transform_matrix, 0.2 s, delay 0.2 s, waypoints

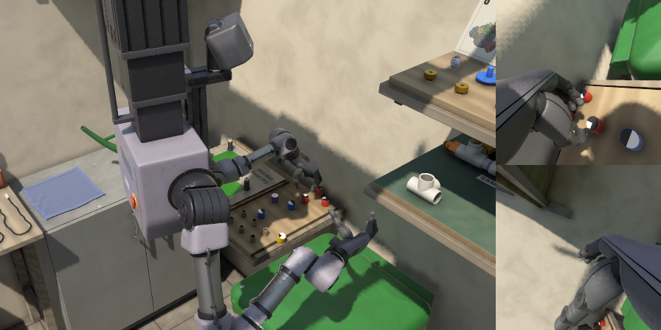R 479 -197 371, 36 91 21, 93 -32 -19, 96, tips 15 -12 123, 26 105 124, 5 106 125, -16 106 122, -40 102 103. L 614 294 96, 0 0 -100, -86 50 1, 39, tips 15 -20 124, 23 -74 125, 5 -74 125, -11 -40 66, -27 -37 59. Base. Camera -276 -1206 1385, 33 76 -57, 92 -40 0
right matrix: 0.106 0.927 0.360 0.479 -0.264 -0.322 0.909 -0.197 0.959 -0.192 0.211 0.371; gripper: 0.096; thumb: 0.015 -0.012 0.123; index: 0.026 0.105 0.124; middle: 0.005 0.106 0.125; ring: -0.016 0.106 0.122; little: -0.040 0.102 0.103
left matrix: -0.502 -0.865 -0.004 0.614 -0.865 0.502 0.004 0.294 -0.001 0.006 -1.000 0.096; gripper: 0.039; thumb: 0.015 -0.020 0.124; index: 0.023 -0.074 0.125; middle: 0.005 -0.074 0.125; ring: -0.011 -0.040 0.066; little: -0.027 -0.037 0.059
base: 0.000 0.000 0.000

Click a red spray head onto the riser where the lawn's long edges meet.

right matrix: 0.107 0.929 0.354 0.479 -0.253 -0.319 0.913 -0.197 0.962 -0.187 0.201 0.371
left matrix: -0.502 -0.865 -0.006 0.615 -0.865 0.502 0.004 0.295 0.000 0.007 -1.000 0.043; gripper: 0.037; thumb: 0.015 -0.021 0.124; index: 0.023 -0.073 0.125; middle: 0.005 -0.073 0.125; little: -0.027 -0.038 0.059
